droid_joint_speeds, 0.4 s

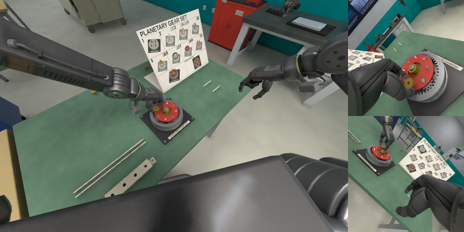R joints 124 106 -103 133 101 -74 -6, 352 -341 181, 1 0 -100, 82 58 1, 25, tips 12 13 105, 12 66 106, 5 36 62, -9 33 55, -18 33 50. L joints 131 15 -143 119 83 -6 38, 432 -8 84, 1 0 -100, -40 92 0, 16, tips 13 -19 104, 13 -57 105, 6 -37 53, -9 -35 47, -18 -35 43. Torso joints 648. Base. Head -13 57. Camera 121 -17 485, 53 -12 -84, -22 -98 0

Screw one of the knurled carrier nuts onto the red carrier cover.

[0.00, 0.00, 0.00, 0.00, 0.00, 0.00, 0.00, 0.69, 0.000, 0.000, 0.000, 0.000, 0.000, 0.000, 0.000, 0.000, 0.000, 0.000, 0.000, 0.000, 0.000, 0.000, 0.000, -0.17, 0.16, 0.25, 0.11, -0.68, -0.50, 0.90, 0.81, 0.002, 0.004, -0.001, 0.000, 0.000, 0.000, 0.000, 0.000, 0.000, 0.000, 0.000, 0.000, 0.000, 0.000, 0.000, 0.001, 0.000, 0.000, 0.000, 0.00, 0.00]
